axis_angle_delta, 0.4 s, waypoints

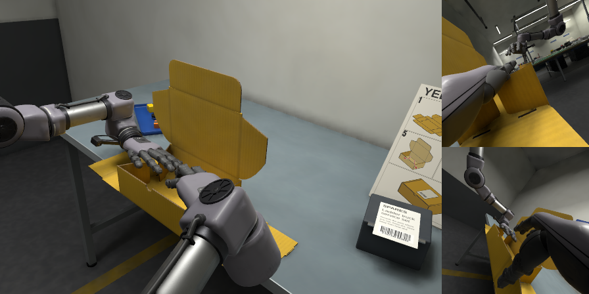R 364 -141 910, 24 60 -76, 29 71 64, 96, tips 15 -12 123, 26 102 125, 5 106 125, -16 106 122, -39 99 105. L 443 81 814, -24 -59 -77, -3 80 -60, 28, tips 56 -104 74, 30 -141 100, 5 -153 102, -20 -144 98, -44 -121 87. Base. Camera 21 -539 1317, 66 59 -47, 68 -73 4

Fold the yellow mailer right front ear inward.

right position: -0.3 -0.1 -0.1; rotation: -0.36 0.93 0.02 0.1; thumb: 0.0 0.0 0.0; index: 0.0 0.4 -0.1; middle: 0.0 0.0 0.0; ring: 0.0 -0.1 0.0; little: 0.0 0.2 -0.2
left position: -1.1 -0.1 -1.3; rotation: -0.06 1.00 0.00 4.6; thumb: -0.1 0.0 0.0; index: 0.0 -0.2 -0.3; middle: 0.0 0.0 0.0; ring: 0.0 0.0 0.0; little: 0.0 -0.1 -0.4
base: 0.0 0.0 0.0
